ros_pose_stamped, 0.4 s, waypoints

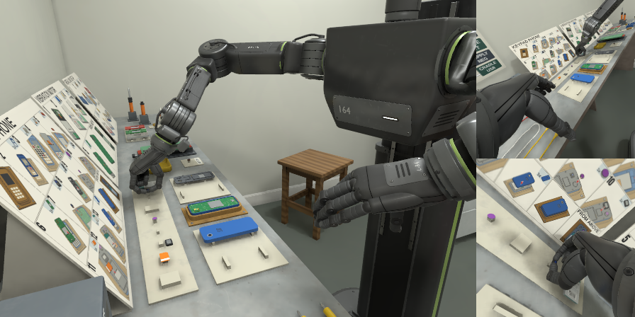R 546 -295 14, 0 0 -100, 99 -16 0, 0, tips 14 29 90, 16 46 92, 5 37 60, -8 34 53, -18 33 48. L 389 200 136, -9 -41 -91, -76 62 -21, 81, tips 13 10 103, 18 -89 104, 3 -90 105, -11 -90 102, -24 -88 86. Base. Camera 704 434 353, -47 -81 -34, -86 51 -3
right_pose: {position: {x: 0.5456, y: -0.2949, z: 0.0140}, orientation: {x: -0.763, y: -0.646, z: -0.001, w: 0.001}}
right_gripper: {position: 0.0002}
right_thumb: {thumb_x: 0.0144, thumb_y: 0.0287, thumb_z: 0.0903}
right_index: {index_x: 0.0155, index_y: 0.0461, index_z: 0.0920}
right_middle: {middle_x: 0.0055, middle_y: 0.0369, middle_z: 0.0596}
right_ring: {ring_x: -0.0083, ring_y: 0.0337, ring_z: 0.0529}
right_little: {little_x: -0.0182, little_y: 0.0329, little_z: 0.0480}
left_pose: {position: {x: 0.3886, y: 0.1998, z: 0.1357}, orientation: {x: 0.400, y: -0.890, z: 0.174, w: 0.129}}
left_gripper: {position: 0.0806}
left_thumb: {thumb_x: 0.0126, thumb_y: 0.0104, thumb_z: 0.1033}
left_index: {index_x: 0.0177, index_y: -0.0890, index_z: 0.1043}
left_middle: {middle_x: 0.0033, middle_y: -0.0895, middle_z: 0.1052}
left_ring: {ring_x: -0.0105, ring_y: -0.0901, ring_z: 0.1021}
left_little: {little_x: -0.0236, little_y: -0.0879, little_z: 0.0857}
base: {forward: 0.0000, left: 0.0000, turn_left: 0.000}

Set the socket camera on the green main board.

right_pose: {position: {x: 0.5271, y: -0.2531, z: 0.0384}, orientation: {x: -0.763, y: -0.646, z: 0.000, w: 0.001}}
right_gripper: {position: 0.0000}
right_thumb: {thumb_x: 0.0143, thumb_y: 0.0299, thumb_z: 0.0899}
right_index: {index_x: 0.0155, index_y: 0.0443, index_z: 0.0912}
right_middle: {middle_x: 0.0055, middle_y: 0.0369, middle_z: 0.0591}
right_ring: {ring_x: -0.0083, ring_y: 0.0338, ring_z: 0.0531}
right_little: {little_x: -0.0180, little_y: 0.0329, little_z: 0.0479}
left_pose: {position: {x: 0.3885, y: 0.1999, z: 0.1357}, orientation: {x: 0.400, y: -0.890, z: 0.174, w: 0.129}}
base: {forward: 0.0000, left: -0.0001, turn_left: 0.000}
